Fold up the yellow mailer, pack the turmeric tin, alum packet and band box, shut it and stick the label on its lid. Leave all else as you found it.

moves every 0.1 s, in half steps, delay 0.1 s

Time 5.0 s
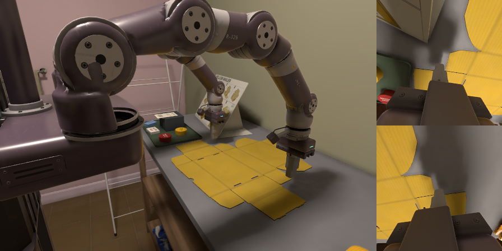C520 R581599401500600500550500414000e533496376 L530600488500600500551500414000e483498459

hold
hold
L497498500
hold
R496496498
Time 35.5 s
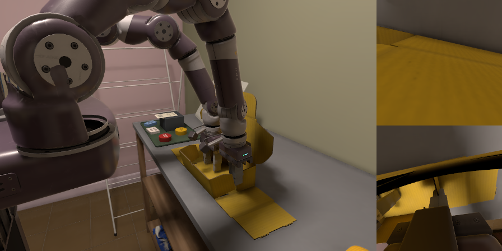C520 R536599393511599504540500408003e508478372 L521600431501600500544500410055e482486423

L488410508499506501500
L481416518500504503496
L467442537
L455472554499502501500
L459496550
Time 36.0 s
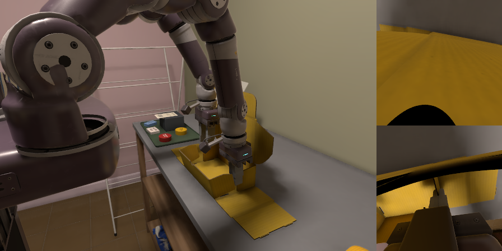C520 R536598393511599505540500408003e508478372 L514582439500600500541500409041e474470427

L472512535
L485512517501500501500
hold
hold
hold
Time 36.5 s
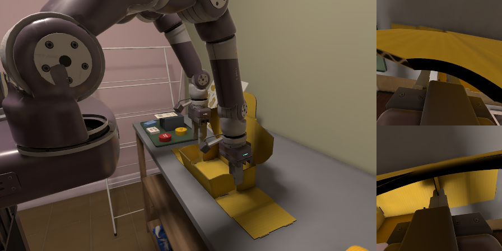C520 R536598393511599505540500408003e508478372 L510584444500600500541500409041e473470431

L503528497500498500497
L507556496
L506564494500498500497
L503552494
L502530496501500499497
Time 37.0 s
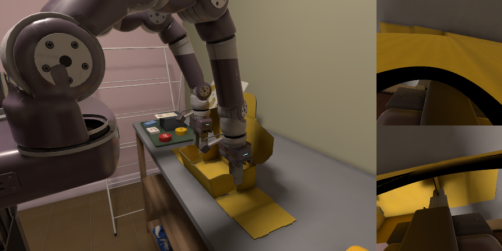C520 R536598393511599505540500408003e508478372 L512596443499600500542500409035e477480431

hold
L500500500500500500497
hold
L500500500500500500497
hold
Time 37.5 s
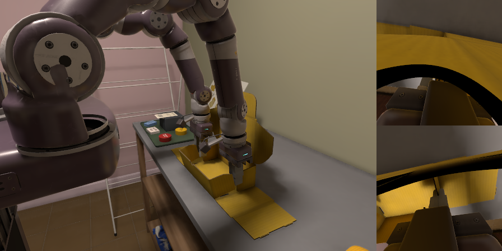C520 R536598393511599505540500408003e508478372 L512598443500600500542500409026e478481431

L499500499500500500497
hold
L500498500500500500497
hold
L500500500500500500497
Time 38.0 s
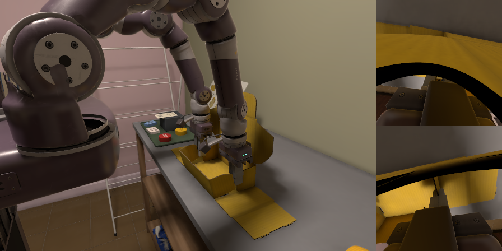C520 R536598393511599505540500408003e508478372 L512597443500600500542500409020e478481431

hold
L499500499500500500497
hold
L501498499500500500497
hold
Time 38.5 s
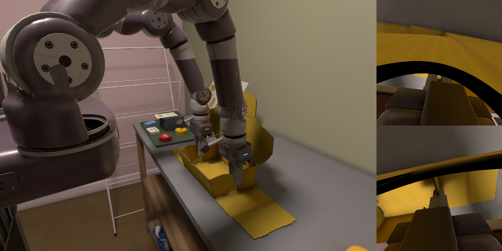C520 R536598393511599505540500408003e508478372 L512598443500600500542500409011e478481431

L499500499500500500497
L499500499
L499500499500500500497
hold
hold
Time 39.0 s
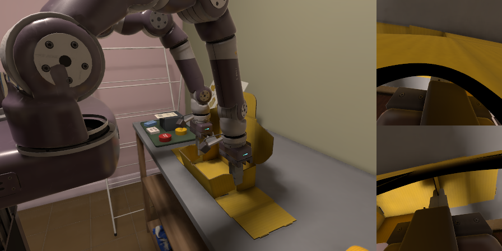C520 R536598393511599505540500408003e508478372 L512598443500600500542500409002e478481431

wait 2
R496512496497500506500 L501504501500500500507
R496508496496500510500 L504508502
R499504496494500511500 L504514502
R500500497494500511500 L504518502
R501498499496502510500 L503522503
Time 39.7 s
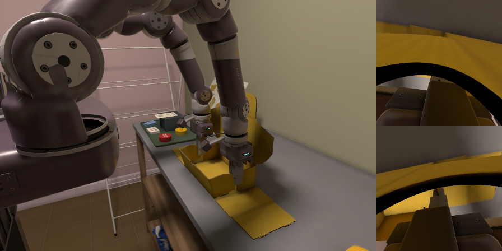C520 R536598393506600502540500409003e510478372 L513598443500600500542500409003e478482431

R500494500496502510500 L503526503
hold
L497526500501500501500
hold
R501498501
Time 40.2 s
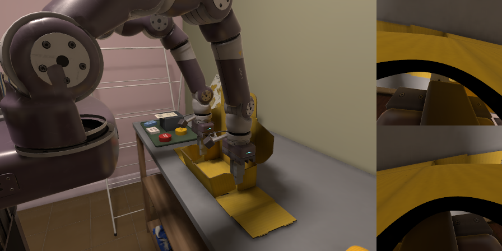C520 R536598393502600500540499408003e510479372 L514598443500600500542500409003e478482431

L497524500
R501502501 L499514499501502501500
R501508501 L499502499501506501511
L499500499
R496506498 L499500499499502501500
hold
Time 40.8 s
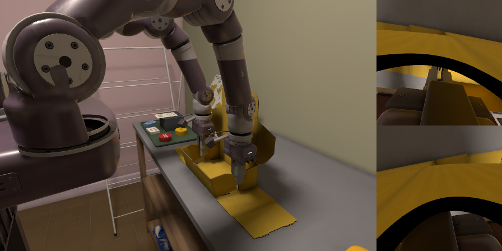C520 R537598393501600500540500408003e510479372 L514598443500600500539500408014e478482431

hold
hold
L497494500
L496482498
L496470498
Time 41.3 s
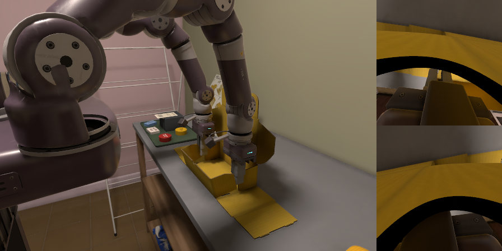C520 R537598393501600500540500408003e510479372 L513596443500600500539500408014e478480431

L499478499
hold
L499498499
hold
L499500499500500500497
L500500503
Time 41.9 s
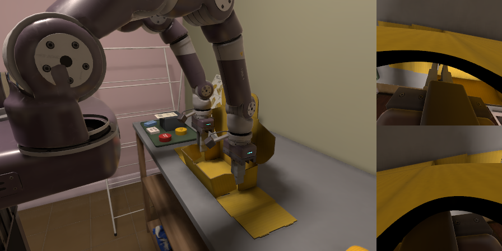C520 R537598393502600500540500408003e510479372 L513593443500600500539500408012e477478431

L501500504500498500497
hold
L497498500501500499497
hold
hold
